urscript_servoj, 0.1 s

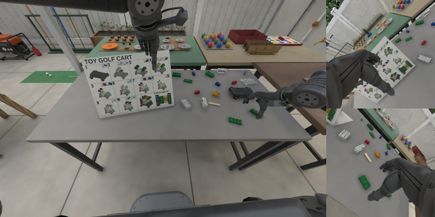R joints 24 108 -34 122 80 -42 33, 429 -415 894, -1 0 -100, 100 0 -1, 76, tips 13 -5 104, 20 83 105, 5 84 105, -8 34 56, -18 33 50. L joints 139 15 -114 95 100 -68 75, 516 -4 1086, 0 0 -100, -100 0 0, 81, tips 13 10 103, 18 -89 104, 3 -90 105, -11 -90 102, -24 -88 86. Torso joints 606. Base. Head -4 49. Camera 130 -8 1273, 66 -5 -75, -7 -100 0
servoj([0.4236, 1.8797, -0.5917, 2.1350, 1.3943, -0.7256, 0.5764]) # right
rq_move(15) # right
set_thumb([0.013, -0.005, 0.104]) # right
set_index([0.020, 0.083, 0.105]) # right
set_middle([0.005, 0.084, 0.105]) # right
set_ring([-0.008, 0.034, 0.056]) # right
set_little([-0.018, 0.033, 0.050]) # right
servoj([2.4272, 0.2695, -1.9951, 1.6607, 1.7531, -1.1939, 1.3125]) # left
rq_move(0) # left
set_thumb([0.013, 0.010, 0.103]) # left
set_index([0.018, -0.089, 0.104]) # left
set_middle([0.003, -0.090, 0.105]) # left
set_ring([-0.011, -0.090, 0.102]) # left
set_little([-0.024, -0.088, 0.086]) # left
set_torso([0.606])
set_base([0.000, 0.000, 0.0000])
set_head([-0.0742, 0.8521])

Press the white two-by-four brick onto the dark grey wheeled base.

servoj([0.3619, 1.5437, -0.3999, 2.1663, 1.1195, -1.0372, 0.7227]) # right
rq_move(16) # right
set_ring([-0.009, 0.034, 0.056]) # right
set_little([-0.017, 0.033, 0.050]) # right
servoj([2.4276, 0.2702, -1.9946, 1.6611, 1.7540, -1.1945, 1.3120]) # left
set_base([0.000, 0.000, -0.0001])
